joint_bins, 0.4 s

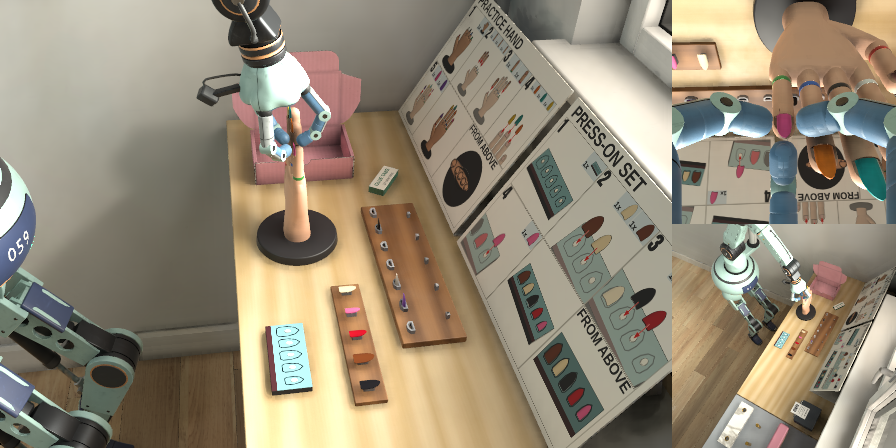R joints -6 15 113 6 31 -73, 465 64 204, 20 9 -98, 27 95 14, 18, tips 0 -17 133, 15 9 133, -15 8 132. Torso joints 228. Camera 586 -786 747, -5 78 -62, 100 8 2

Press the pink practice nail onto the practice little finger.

128 123 130 128 130 129 33 128 128 128 128 128 128 128 128 128 128
